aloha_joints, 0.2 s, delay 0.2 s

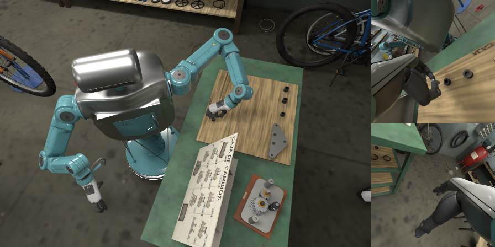R joints 31 42 -22 144 31 -107 47, 425 -226 17, -10 0 -100, 100 0 -10, 96, tips 15 -12 123, 21 106 124, 4 106 125. L joints 100 130 -99 133 126 -80 -108, 203 382 50, 12 -9 -99, 21 98 -6, 0, tips 18 -35 106, 19 -55 108, 7 -44 63. Torso joints 170. Base. Camera 741 138 1026, -49 8 -87, 26 96 -6
[1.738, 2.260, -1.725, 2.330, 2.192, -1.396, -1.892, 0.00, 0.018, -0.035, 0.106, 0.019, -0.055, 0.108, 0.007, -0.044, 0.063, 0.541, 0.726, -0.390, 2.509, 0.538, -1.866, 0.827, 1.00, 0.015, -0.012, 0.123, 0.021, 0.106, 0.124, 0.004, 0.106, 0.125, 0.170, 0.000, 0.000, 0.000]

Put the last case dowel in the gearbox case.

[1.778, 2.069, -1.629, 2.184, 2.250, -1.301, -1.632, 0.00, 0.019, -0.041, 0.103, 0.020, -0.050, 0.105, 0.007, -0.044, 0.063, 0.540, 0.727, -0.390, 2.509, 0.538, -1.865, 0.826, 1.00, 0.015, -0.012, 0.123, 0.021, 0.106, 0.124, 0.004, 0.106, 0.125, 0.170, 0.000, 0.000, 0.000]
